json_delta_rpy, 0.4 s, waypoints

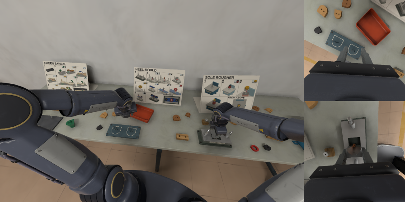R 498 -252 89, 11 -23 -97, -98 -18 -7, 45. L 399 292 178, 28 20 -94, 56 -83 -1, 42. Base. Camera 50 25 711, 67 21 -71, 30 -95 0

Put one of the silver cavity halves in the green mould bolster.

{"right": {"position": {"x": -1.3, "y": -2.3, "z": -3.3}, "rotation": {"roll": 0.2, "pitch": -0.2, "yaw": 0.0}, "grip": 0.32}, "left": {"position": {"x": 0.2, "y": -0.2, "z": 0.0}}, "base": {"forward": 0.0, "left": 0.3, "turn_left": 0.0}}
